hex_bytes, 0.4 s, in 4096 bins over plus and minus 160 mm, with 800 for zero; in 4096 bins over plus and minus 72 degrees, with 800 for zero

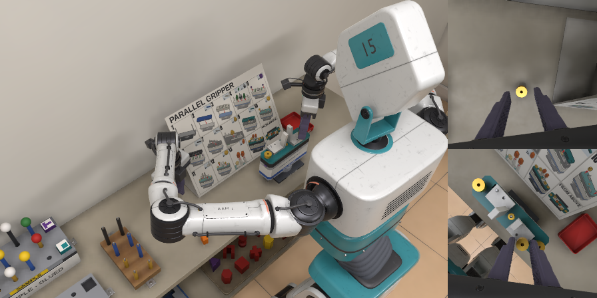R 258 1064 1045, -5 100 -3, 19 3 98, 30. L -161 1171 857, 0 100 1, 55 -1 83, 46. Base. Camera 2070, 0 74 67, 100 0 0

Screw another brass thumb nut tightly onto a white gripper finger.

7FE8018058037FD25EC4D800800800800800800A37800800800
